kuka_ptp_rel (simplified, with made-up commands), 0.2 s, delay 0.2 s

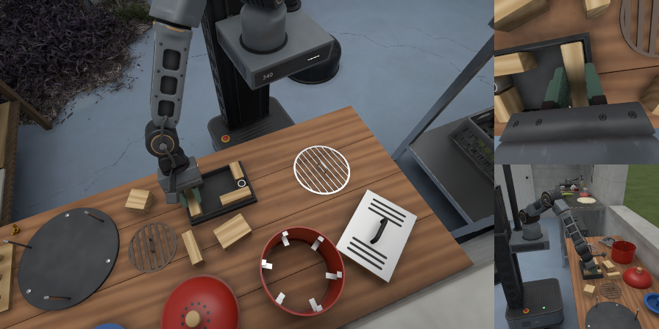R joints 55 52 90 -135 -28 -88, 433 -415 804, 43 -3 -90, -9 -100 -1, 26. Torso joints 491. Base. Camera 742 -362 1434, -46 17 -87, 44 90 -6

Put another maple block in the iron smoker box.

GRIP(40.6)
